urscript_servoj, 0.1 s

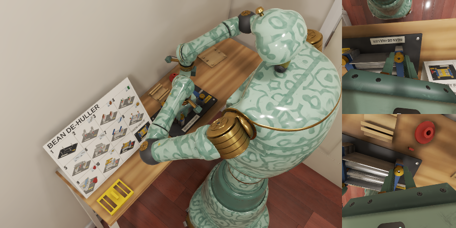R joints 73 22 -92 91 101 -98 70, 436 -73 85, -1 -1 -100, 52 -86 1, 23. L joints 47 25 -70 114 97 -129 -73, 334 77 86, -1 0 -100, 29 96 0, 24. Torso joints 434. Base. Camera -138 708 1286, 36 -42 -83, -76 -65 0
servoj([1.2731, 0.3794, -1.6132, 1.5942, 1.7562, -1.7048, 1.2235]) # right
rq_move(201) # right
servoj([0.8224, 0.4404, -1.2282, 1.9945, 1.7010, -2.2501, -1.2818]) # left
rq_move(198) # left
set_torso([0.434])
set_base([0.000, 0.000, 0.0000])

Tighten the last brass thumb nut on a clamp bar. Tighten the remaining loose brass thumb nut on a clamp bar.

servoj([1.2717, 0.3789, -1.6116, 1.5916, 1.7473, -1.6959, 1.2405]) # right
rq_move(210) # right
servoj([0.8259, 0.4382, -1.2268, 1.9896, 1.7046, -2.2517, -1.3045]) # left
rq_move(212) # left
set_base([0.000, 0.000, -0.0002])
